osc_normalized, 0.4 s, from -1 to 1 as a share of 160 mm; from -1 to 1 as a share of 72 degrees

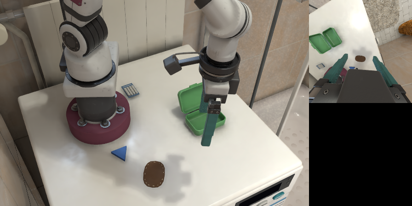R 254 -174 182, -5 -1 -100, -7 -100 1, 80. Camera 147 -634 710, 1 70 -71, 100 -2 -1

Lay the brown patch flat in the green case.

[-0.387, -0.002, -0.418, -0.001, 0.018, -0.030, -1.00]
